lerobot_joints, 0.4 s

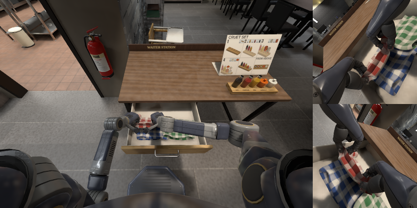R joints 30 47 -109 91 12 -55 64, 434 7 757, 0 0 -100, 91 41 0, 0, tips 15 39 125, 24 53 126, 2 54 124, -10 43 56, -22 42 51. L joints -36 -5 31 99 16 -59 -22, 434 140 757, 0 0 -100, -91 41 0, 0, tips 14 -43 123, 24 -59 125, 6 -58 124, -10 -43 56, -22 -41 51. Torso joints 600. Base. Head 0 54. Camera 106 0 1451, 58 0 -81, 0 -100 0
{"right_j1.pos": 30.2, "right_j2.pos": 47.4, "right_j3.pos": -109.5, "right_j4.pos": 90.6, "right_j5.pos": 11.5, "right_j6.pos": -55.4, "right_j7.pos": 64.2, "right_grip.pos": 0, "right_thumb_x.pos": 15.4, "right_thumb_y.pos": 38.6, "right_thumb_z.pos": 125.1, "right_index_x.pos": 23.7, "right_index_y.pos": 53.1, "right_index_z.pos": 126.2, "right_middle_x.pos": 1.8, "right_middle_y.pos": 53.6, "right_middle_z.pos": 124.3, "right_ring_x.pos": -10.1, "right_ring_y.pos": 43.3, "right_ring_z.pos": 55.8, "right_little_x.pos": -22.1, "right_little_y.pos": 42.0, "right_little_z.pos": 50.9, "left_j1.pos": -36.0, "left_j2.pos": -5.2, "left_j3.pos": 31.2, "left_j4.pos": 98.5, "left_j5.pos": 16.0, "left_j6.pos": -59.4, "left_j7.pos": -22.4, "left_grip.pos": 0, "left_thumb_x.pos": 14.4, "left_thumb_y.pos": -43.4, "left_thumb_z.pos": 123.2, "left_index_x.pos": 23.7, "left_index_y.pos": -59.2, "left_index_z.pos": 124.6, "left_middle_x.pos": 5.9, "left_middle_y.pos": -57.6, "left_middle_z.pos": 124.4, "left_ring_x.pos": -9.7, "left_ring_y.pos": -43.4, "left_ring_z.pos": 55.7, "left_little_x.pos": -21.8, "left_little_y.pos": -41.5, "left_little_z.pos": 51.2, "t1.pos": 600.1, "forward.pos": 0.0, "left.pos": 0.0, "turn_left.pos": 0.0, "pan.pos": 0.0, "tilt.pos": 54.4}

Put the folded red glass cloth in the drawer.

{"right_j1.pos": 33.3, "right_j2.pos": 44.4, "right_j3.pos": -113.2, "right_j4.pos": 93.1, "right_j5.pos": 6.8, "right_j6.pos": -56.7, "right_j7.pos": 66.1, "right_grip.pos": 0, "right_thumb_x.pos": 19.9, "right_thumb_y.pos": 75.9, "right_thumb_z.pos": 106.4, "right_index_x.pos": 19.2, "right_index_y.pos": 33.8, "right_index_z.pos": 117.0, "right_middle_x.pos": 5.3, "right_middle_y.pos": 39.7, "right_middle_z.pos": 116.3, "right_ring_x.pos": -10.3, "right_ring_y.pos": 43.6, "right_ring_z.pos": 55.6, "right_little_x.pos": -21.6, "right_little_y.pos": 41.8, "right_little_z.pos": 51.2, "left_j1.pos": -36.7, "left_j2.pos": -11.2, "left_j3.pos": 28.4, "left_j4.pos": 101.1, "left_j5.pos": 16.5, "left_j6.pos": -55.8, "left_j7.pos": -18.7, "left_grip.pos": 0, "left_thumb_x.pos": 19.3, "left_thumb_y.pos": -71.9, "left_thumb_z.pos": 108.0, "left_index_x.pos": 21.4, "left_index_y.pos": -46.2, "left_index_z.pos": 120.0, "left_middle_x.pos": 5.2, "left_middle_y.pos": -43.9, "left_middle_z.pos": 117.3, "left_ring_x.pos": -9.9, "left_ring_y.pos": -43.6, "left_ring_z.pos": 55.5, "left_little_x.pos": -21.4, "left_little_y.pos": -41.5, "left_little_z.pos": 51.2, "t1.pos": 600.2, "forward.pos": -0.1, "left.pos": 0.0, "turn_left.pos": 0.0, "pan.pos": 0.0, "tilt.pos": 54.4}
